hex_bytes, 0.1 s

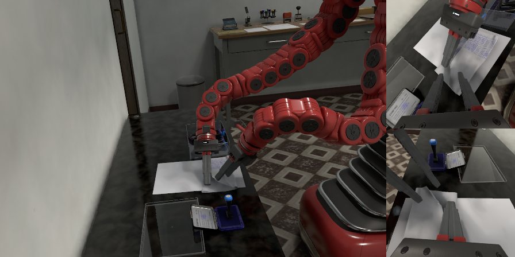R -5 580 972, -5 70 -71, -100 0 8, 0. L 48 544 947, -50 80 32, 71 18 68, 36. Camera 1075, -3 37 93, 100 9 0

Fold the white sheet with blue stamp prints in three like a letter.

800800800800800800FFF8027FE81C8008008008C3
